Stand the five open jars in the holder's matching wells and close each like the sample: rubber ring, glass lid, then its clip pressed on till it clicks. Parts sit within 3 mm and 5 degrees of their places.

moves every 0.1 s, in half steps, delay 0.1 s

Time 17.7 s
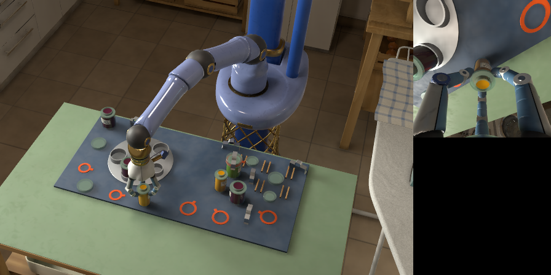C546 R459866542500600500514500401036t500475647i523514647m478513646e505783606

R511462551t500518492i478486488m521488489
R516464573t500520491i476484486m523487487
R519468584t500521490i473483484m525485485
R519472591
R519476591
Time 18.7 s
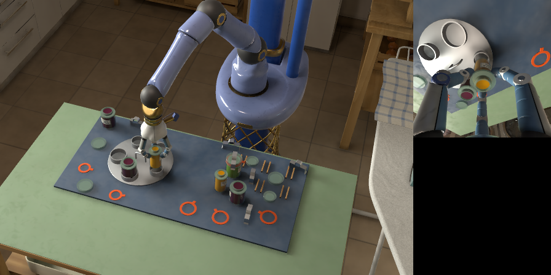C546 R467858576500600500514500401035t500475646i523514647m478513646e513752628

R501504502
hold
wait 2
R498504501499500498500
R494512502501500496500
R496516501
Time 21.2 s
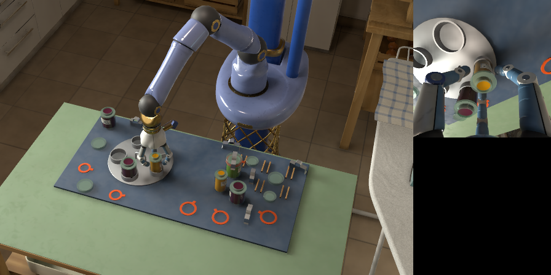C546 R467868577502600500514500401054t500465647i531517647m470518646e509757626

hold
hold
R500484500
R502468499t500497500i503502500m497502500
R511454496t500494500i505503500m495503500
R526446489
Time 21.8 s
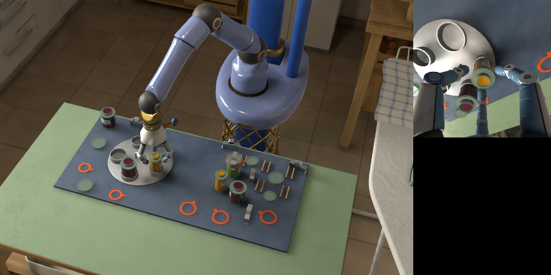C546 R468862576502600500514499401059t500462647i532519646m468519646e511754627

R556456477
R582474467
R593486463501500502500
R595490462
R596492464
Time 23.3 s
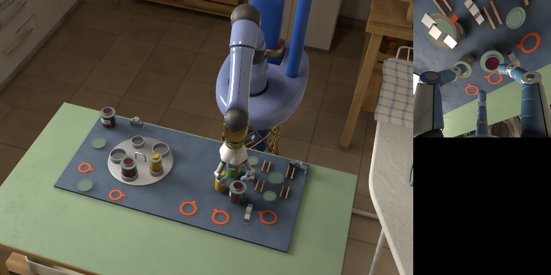C546 R534856549500600500513500401065t500459647i535520646m465520646e540749617

R523526492
R508516497
hold
hold
hold
hold
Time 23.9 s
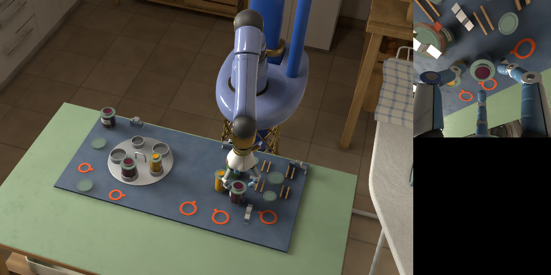C546 R539861547500600500513500401065t500459647i535520646m465520646e542751613

R499514498
R497528497
R497536499
R500536500t500503500i498499500m502499500
R500532500t500505500i496498500m504498500
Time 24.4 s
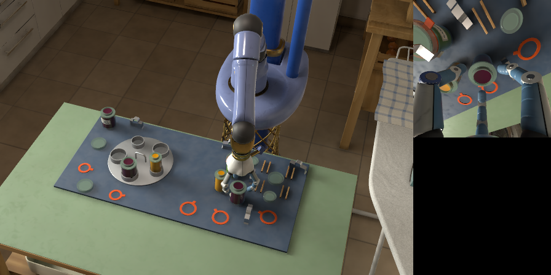C546 R538868547500600500514500401065t500459647i535520646m465520646e542754610

R500522500t500505500
R501512502t500505500i496498500m504498500
R500506500t500505500i496498500m504498500
R500502500t500505500i496498500m504498500
Rt500505500i499500500m504498500
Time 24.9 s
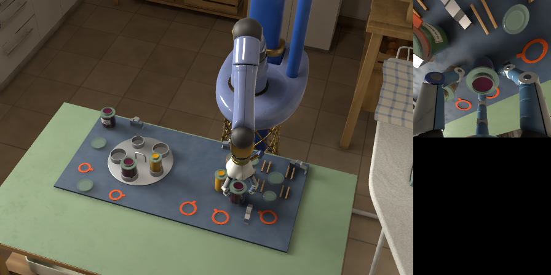C546 R538871547500600500514500401052t500466647i530517646m470517646e542756609

Rt500500499i501500500m504498500
Rt500505499i495496499m505497499
R500498500t500513495i483490494m515491494
R500484500t500522492i474485488m524486488
R500468500t500523491i472484487m526484487
R498446501i473484487
R495426504
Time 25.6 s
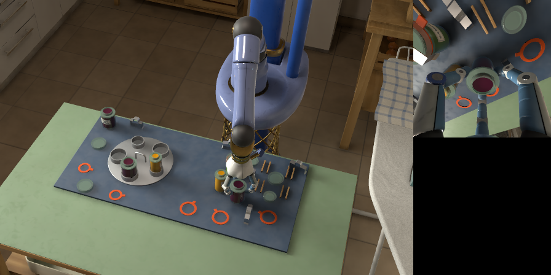C546 R538868547500600500513500401047t500469646i528517646m473516646e542754610

R487410511
R475406519
R458416533
R443434544
R427458553
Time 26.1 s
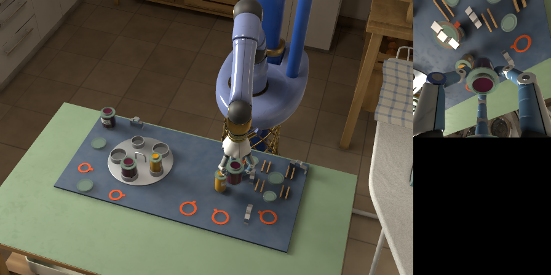C546 R532845552500600499513499401047t500469646i528517646m473516646e541743625

R419480560
R417498561
R418510563
R417518561
R419522562
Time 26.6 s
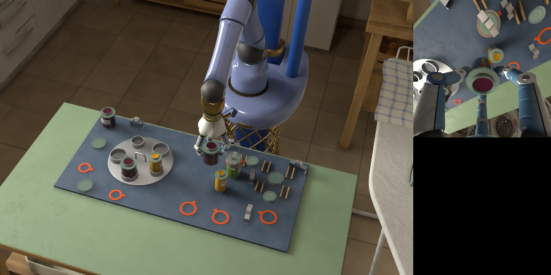C546 R513842567501600499513499401047t500469646i528517646m473516646e537739633

R421526560i475483487m526485487
R421526560
R421528560501500502500
R421530560
R423532559
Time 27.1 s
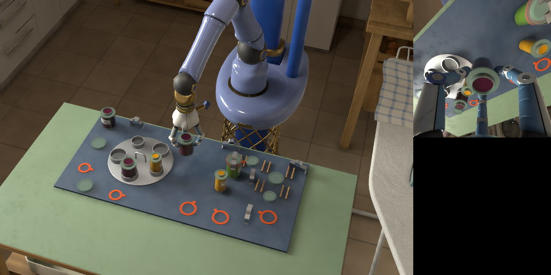C546 R490850585500600500514500401047t500469646i528517646m474516646e528740638

R423532559
R431530552
R443528544
R459526530
R477520518
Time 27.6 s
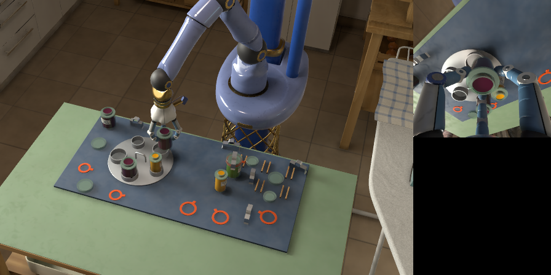C546 R473858598500600500514500401047t500469646i529517646m474516646e519743639

R490510508
R497502503
hold
hold
hold
R500504500
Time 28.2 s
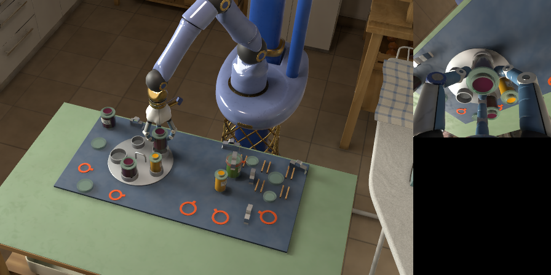C546 R470861600500600500514500401047t500469646i529517646m474516646e517744639

R500512500
R500514500
R501516502
R501518502
R500522500m525484487
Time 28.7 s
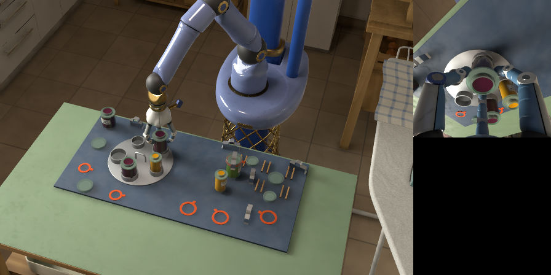C546 R470866601500600500514500401047t500469646i529517646m474516646e515746637

R500524500
R500520500
R500510500
hold
hold
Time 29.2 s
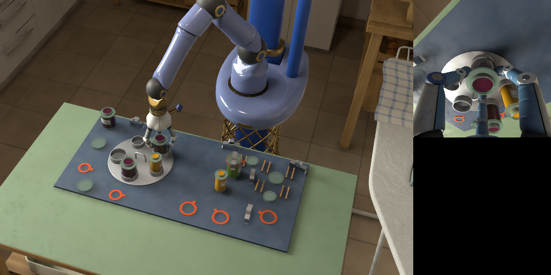C546 R470870600500600500514500401049t500468646i529517646m473516646e513748635

Rt500511496i486491495m513491495
Rt500499500i499500500m501500500
Ri501500500m499500500
Rt500499500i501501500m499501500
Rt500499500i501501500m499501500
Rt500498500i502501500m498501500
Rt500492500i507503500m493504500
Rt500493500i506503500m494503500
R500500500i503502500
hold
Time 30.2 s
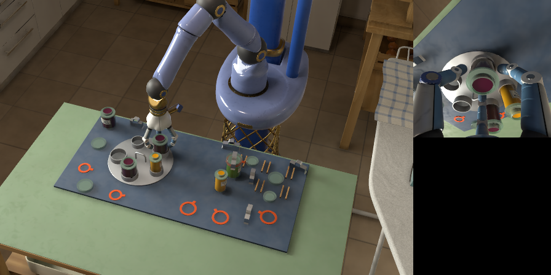C546 R470870601500600500514500401065t500460647i536520646m466520647e513748636

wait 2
R500486500
R502468499t500503500i498499500m502498500
R509450495t500505500i496498500m504497500
R520440485i496497500
R546450466t500504500i496497500m503498500
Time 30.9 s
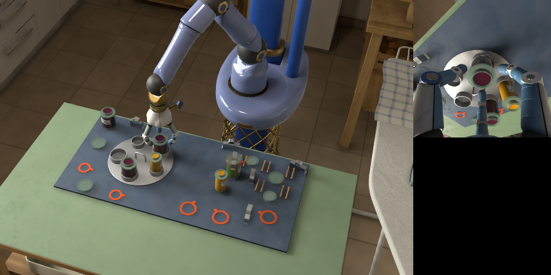C546 R470864600500600500514500401062t500461647i534520646m466519647e516745638

R569466448t500506499i493496499m507496499
R581480440t500501500i499499500m501500500
R583488439
R585492438
R585492438
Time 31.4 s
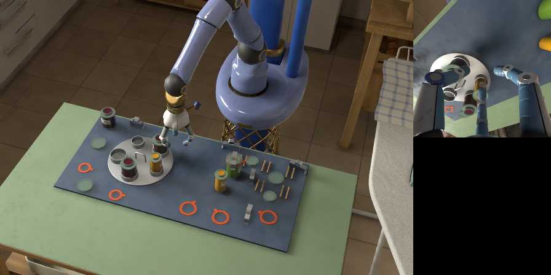C546 R487855587499600500514500401052t500466646i529517646m471517646e527741636

R585494438
R585496438
R584500436
R581502438
R573506447
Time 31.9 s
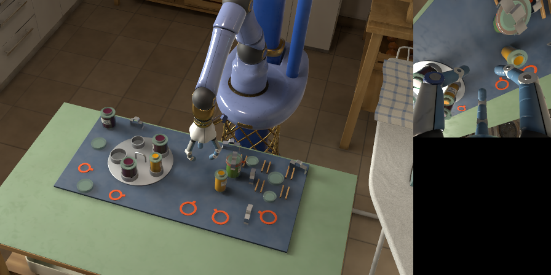C546 R510854570499600500514500401054t500465646i530517646m470518646e534742629

R563510456
R544516469
R525518481
R510512492
hold
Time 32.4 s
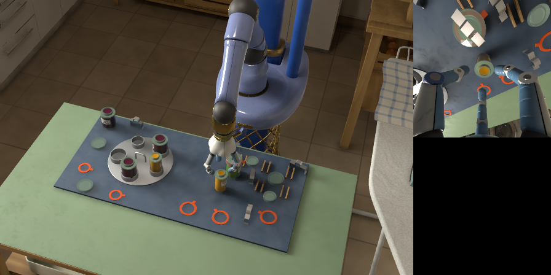C546 R524858559500600500513500401054t500465646i530517646m470518646e538746622

hold
hold
hold
R499514498
R499528498
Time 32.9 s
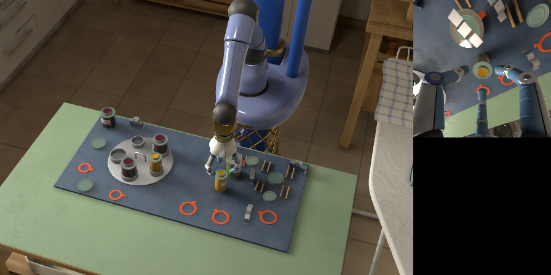C546 R524858559500600500514500401054t500465646i530517646m470518646e538746622

R499538498
R500536500t500503500i498499500m502499500
R501530502t500505500i496498500m504497500
R501522502
R500514500t500505500i496498500m504497500
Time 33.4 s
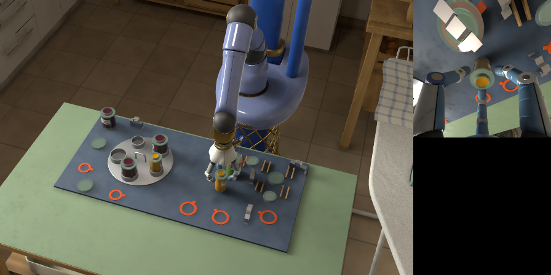C546 R524867559500600500514500401048t500469646i528516646m472516646e537749617

Rt500505500i496498500m504498500
Rt500505500m504498500
Rt500499500i496498500m504498500
Ri501500500m504498500
Rt500509497i491495496m509495496
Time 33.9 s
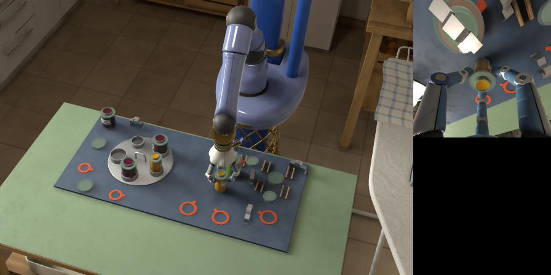C546 R524868559500600500514500401040t500472647i525514647m476513647e537750616

R498498501t500518493i481489491m519489490
R498486501t500518493i480489490m519489489
R495470504t500515494i481489491m518489491
R482456514
R462448525t500516494i480489491m519489491
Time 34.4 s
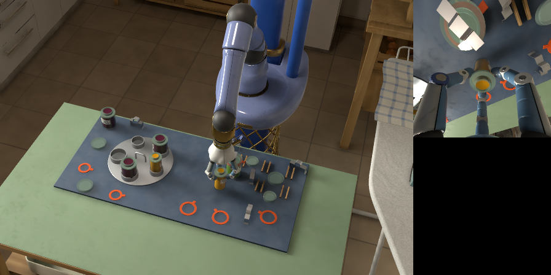C546 R523864559500600500514500401036t500474646i524513646m478513646e537749618

R441450538t500518493i478488489m521488489
R427456547t500520491i475486487m524486486
R420462552t500521490i474485486m525485485
R419466554
R417466555
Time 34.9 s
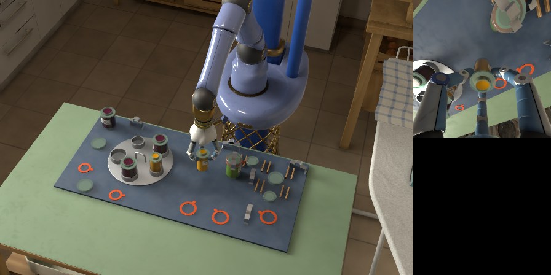C546 R506853571500600499514500401035t500475646i523514646m478513646e533742630

R417468555
R417470555
R416472553
R416474553
R415476555
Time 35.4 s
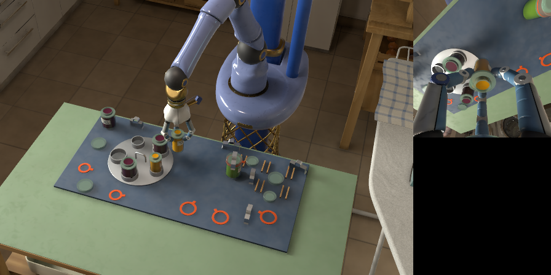C546 R482844587500600500514500401035t500475646i523514646m478513646e527739640

R413480556
R415486555
R415494555
R415502555
R420524552
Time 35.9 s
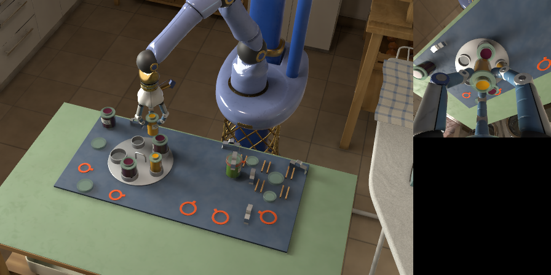C546 R461841601500600500514500401035t500475646i523514646m478513646e521741643

R431544546m526486486
R452560533
R474566517
R489554506
R498536501
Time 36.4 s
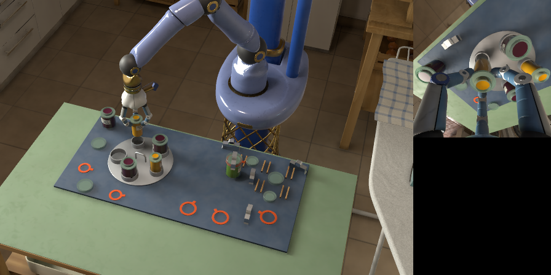C546 R448855610501600500514500401035t500475646i523514646m478513646e509748642

R501518502
hold
hold
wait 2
R500508500
R500516500i474486486m526486485
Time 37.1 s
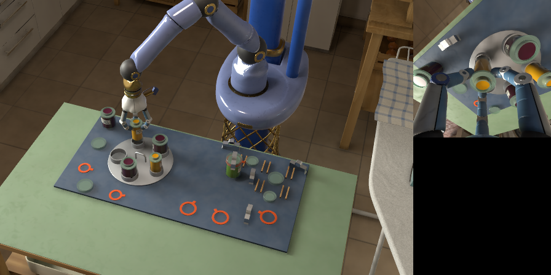C546 R448859610500600500514500401035t500475646i523514646m478513646e507750641

R500518500
R500516500
R500520500
R500524500
R500524500
